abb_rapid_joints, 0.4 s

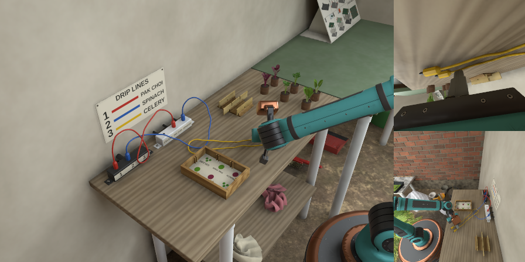R joints -37 -10 133 -58 60 110, 529 151 24, 58 -49 -66, 65 76 0, 0. Camera -143 924 863, 64 -45 -63, -60 -80 -4
MoveAbsJ [-37.5,-9.9,133.1,-58.0,60.5,109.8], vmax, fine, tool0;
g_MoveTo 0.0;

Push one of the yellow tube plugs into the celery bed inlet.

MoveAbsJ [-36.2,-7.2,124.6,-44.6,75.3,114.6], vmax, fine, tool0;
g_MoveTo 34.0;
